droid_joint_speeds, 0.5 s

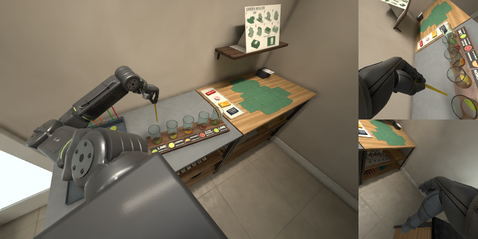R joints 34 121 -28 129 100 -48 28, 386 -390 1310, 0 0 -100, 100 0 0, 81, tips 13 -10 103, 18 89 104, 3 90 105, -11 90 102, -24 88 86. L joints -53 51 69 128 64 -74 12, 315 514 1187, 1 9 -100, -97 -22 -3, 0, tips 13 -33 104, 20 -42 105, 5 -46 105, -8 -35 51, -18 -34 46. Torso joints 917. Base. Head 50 48. Camera 101 60 1586, 43 51 -74, 76 -64 0

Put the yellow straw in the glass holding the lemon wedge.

[0.00, 0.00, 0.00, 0.00, 0.00, 0.00, 0.00, 0.00, 0.000, 0.000, 0.000, 0.000, 0.000, 0.000, 0.000, 0.000, 0.000, 0.000, 0.000, 0.000, 0.000, 0.000, 0.000, 0.09, 0.30, -0.25, -0.01, 0.09, 0.14, -0.07, 1.00, 0.000, 0.000, 0.000, 0.000, 0.000, 0.000, 0.000, 0.000, 0.000, 0.000, 0.000, 0.000, 0.000, 0.000, 0.000, 0.000, 0.000, 0.000, 0.000, 0.00, 0.00]
